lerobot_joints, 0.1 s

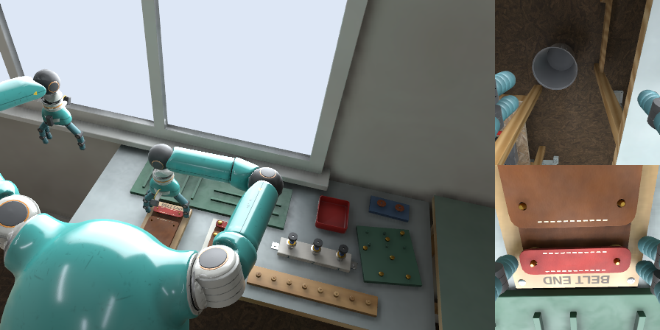R joints 106 35 -72 105 83 -92 2, 425 20 38, 1 -1 -100, -1 100 -1, 104, tips 0 -61 145, 12 59 147, -12 60 147. L joints 126 91 -100 93 -74 81 -65, 527 405 130, 0 1 -100, -1 -100 -1, 106, tips 0 62 145, 12 -61 147, -12 -61 147. Torso joints 370. Base. Camera -398 -359 1158, 69 12 -71, 23 -97 7
{"right_j1.pos": 106.3, "right_j2.pos": 35.1, "right_j3.pos": -72.3, "right_j4.pos": 105.4, "right_j5.pos": 82.9, "right_j6.pos": -91.8, "right_j7.pos": 2.0, "right_grip.pos": 83, "right_thumb_x.pos": 0.0, "right_thumb_y.pos": -61.4, "right_thumb_z.pos": 145.3, "right_index_x.pos": 11.5, "right_index_y.pos": 59.5, "right_index_z.pos": 147.0, "right_middle_x.pos": -11.5, "right_middle_y.pos": 60.0, "right_middle_z.pos": 146.8, "left_j1.pos": 125.5, "left_j2.pos": 91.2, "left_j3.pos": -100.4, "left_j4.pos": 93.0, "left_j5.pos": -74.5, "left_j6.pos": 81.3, "left_j7.pos": -65.2, "left_grip.pos": 84, "left_thumb_x.pos": 0.0, "left_thumb_y.pos": 62.1, "left_thumb_z.pos": 145.0, "left_index_x.pos": 11.5, "left_index_y.pos": -60.7, "left_index_z.pos": 146.6, "left_middle_x.pos": -11.5, "left_middle_y.pos": -60.5, "left_middle_z.pos": 146.6, "t1.pos": 370.3, "forward.pos": 0.0, "left.pos": 0.0, "turn_left.pos": 0.0}

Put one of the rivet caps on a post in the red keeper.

{"right_j1.pos": 107.5, "right_j2.pos": 35.4, "right_j3.pos": -71.2, "right_j4.pos": 105.7, "right_j5.pos": 84.4, "right_j6.pos": -93.0, "right_j7.pos": 2.2, "right_grip.pos": 83, "right_thumb_x.pos": 0.0, "right_thumb_y.pos": -61.9, "right_thumb_z.pos": 145.3, "right_index_x.pos": 11.5, "right_index_y.pos": 59.9, "right_index_z.pos": 147.0, "right_middle_x.pos": -11.5, "right_middle_y.pos": 60.4, "right_middle_z.pos": 146.8, "left_j1.pos": 125.5, "left_j2.pos": 91.2, "left_j3.pos": -100.4, "left_j4.pos": 93.0, "left_j5.pos": -74.5, "left_j6.pos": 81.3, "left_j7.pos": -65.1, "left_grip.pos": 84, "left_thumb_x.pos": 0.0, "left_thumb_y.pos": 62.0, "left_thumb_z.pos": 145.1, "left_index_x.pos": 11.5, "left_index_y.pos": -61.0, "left_index_z.pos": 146.5, "left_middle_x.pos": -11.5, "left_middle_y.pos": -60.9, "left_middle_z.pos": 146.5, "t1.pos": 370.3, "forward.pos": 0.0, "left.pos": 0.0, "turn_left.pos": 0.0}
